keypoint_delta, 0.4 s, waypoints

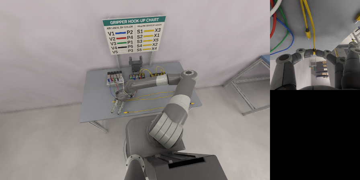R -189 859 385, -61 78 -15, 12 -10 -99, 5, tips 0 -18 158, 30 113 167, 0 11 161, -30 107 170. Base. Camera 1763, 0 86 52, 100 0 0

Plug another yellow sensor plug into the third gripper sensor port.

R518449443532521501533524512t500511494i500493505m500483489r500493504 B500500500
